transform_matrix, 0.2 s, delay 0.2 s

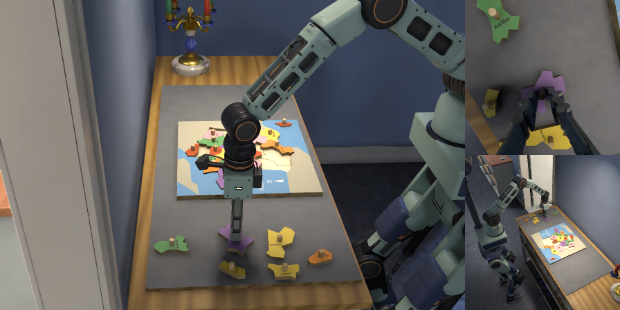R 581 138 849, 0 0 -100, -9 -100 0, 22. Base. Camera 681 1034 1650, -8 -83 -55, -100 8 3
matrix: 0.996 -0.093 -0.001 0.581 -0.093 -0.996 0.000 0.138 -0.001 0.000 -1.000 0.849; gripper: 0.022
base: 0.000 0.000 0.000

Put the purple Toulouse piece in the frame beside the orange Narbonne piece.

matrix: 0.995 -0.096 0.000 0.581 -0.096 -0.995 0.000 0.138 0.000 0.000 -1.000 0.847; gripper: 0.000
